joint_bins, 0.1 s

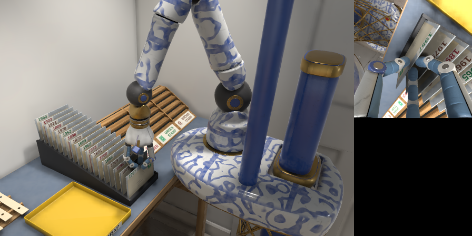R joints -27 18 15 142 -15 21 55, 283 186 111, 2 0 -100, 100 0 2, 12, tips 0 -15 146, 12 7 146, -12 7 146. Torso joints 580. Base. Camera -192 815 704, 42 -77 -47, -87 -49 3

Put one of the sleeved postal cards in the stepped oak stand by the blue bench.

126 129 127 129 127 126 130 11 128 128 128 128 128 128 128 128 128 128 128 128 128
